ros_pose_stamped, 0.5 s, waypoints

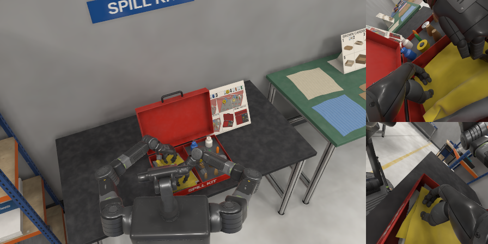R 405 -18 45, -3 8 -100, -37 92 9, 18, tips 15 30 124, 24 63 125, 6 63 125, -10 40 66, -21 39 60. L 556 51 48, -3 6 -100, -37 93 7, 18, tips 15 -30 124, 24 -64 126, 6 -64 126, -10 -40 66, -21 -39 60. Base. Camera -533 -98 1484, 70 3 -71, 0 -100 -5
right_pose: {position: {x: 0.4055, y: -0.0181, z: 0.0449}, orientation: {x: 0.190, y: -0.981, z: -0.042, w: 0.008}}
right_gripper: {position: 0.0183}
right_thumb: {thumb_x: 0.0148, thumb_y: 0.0300, thumb_z: 0.1242}
right_index: {index_x: 0.0240, index_y: 0.0632, index_z: 0.1250}
right_middle: {middle_x: 0.0063, middle_y: 0.0633, middle_z: 0.1253}
right_ring: {ring_x: -0.0098, ring_y: 0.0401, ring_z: 0.0661}
right_little: {little_x: -0.0214, little_y: 0.0394, little_z: 0.0596}
left_pose: {position: {x: 0.5555, y: 0.0515, z: 0.0476}, orientation: {x: 0.188, y: -0.982, z: -0.032, w: 0.008}}
left_gripper: {position: 0.0183}
left_thumb: {thumb_x: 0.0154, thumb_y: -0.0303, thumb_z: 0.1243}
left_index: {index_x: 0.0238, index_y: -0.0635, index_z: 0.1256}
left_middle: {middle_x: 0.0062, middle_y: -0.0638, middle_z: 0.1257}
left_ring: {ring_x: -0.0099, ring_y: -0.0403, ring_z: 0.0659}
left_little: {little_x: -0.0214, little_y: -0.0389, little_z: 0.0596}
base: {forward: 0.0000, left: 0.0000, turn_left: 0.000}

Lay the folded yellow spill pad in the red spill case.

right_pose: {position: {x: 0.4049, y: -0.0181, z: 0.0399}, orientation: {x: 0.190, y: -0.981, z: -0.042, w: 0.008}}
right_gripper: {position: 0.0189}
right_index: {index_x: 0.0236, index_y: 0.0630, index_z: 0.1256}
right_middle: {middle_x: 0.0063, middle_y: 0.0632, middle_z: 0.1253}
right_ring: {ring_x: -0.0099, ring_y: 0.0403, ring_z: 0.0656}
right_little: {little_x: -0.0209, little_y: 0.0395, little_z: 0.0588}
left_pose: {position: {x: 0.5558, y: 0.0521, z: 0.0445}, orientation: {x: 0.188, y: -0.982, z: -0.032, w: 0.008}}
left_gripper: {position: 0.0186}
left_thumb: {thumb_x: 0.0152, thumb_y: -0.0307, thumb_z: 0.1244}
left_index: {index_x: 0.0239, index_y: -0.0638, index_z: 0.1257}
left_middle: {middle_x: 0.0061, middle_y: -0.0637, middle_z: 0.1257}
left_ring: {ring_x: -0.0100, ring_y: -0.0403, ring_z: 0.0658}
left_little: {little_x: -0.0208, little_y: -0.0391, little_z: 0.0590}
base: {forward: 0.0000, left: 0.0001, turn_left: 0.000}
